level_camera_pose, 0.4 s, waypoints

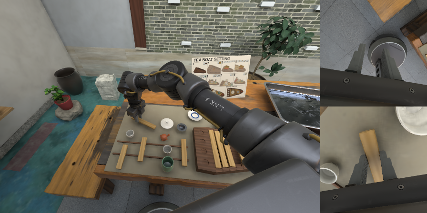R -130 614 485, 0 100 0, 49 -1 87, 25. L -518 401 115, 1 100 0, 84 -1 54, 32. Base. Head -19 46. Camera 660, 0 72 69, 100 0 0
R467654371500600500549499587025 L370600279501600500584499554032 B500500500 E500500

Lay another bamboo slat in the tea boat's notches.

R502644360500600500574500567016 L371600279500600500584500554032
